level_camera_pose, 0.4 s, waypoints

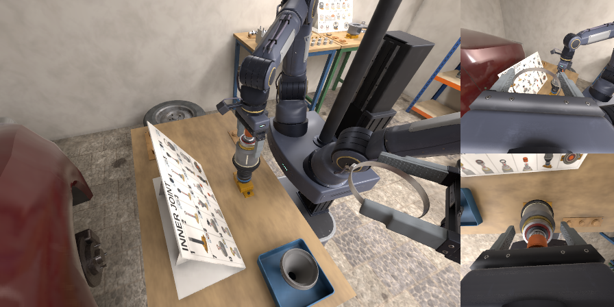R 72 442 486, 0 100 -1, -42 1 91, 96. L 208 218 169, -79 17 59, 60 0 80, 92. Base. Camera 656, 3 71 70, 100 -4 0
R518610371500600499458501591096 L552554292421517559560500580092 B500500500

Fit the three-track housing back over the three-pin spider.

R518598372500600500451500587096 L552554292421517559560500580080
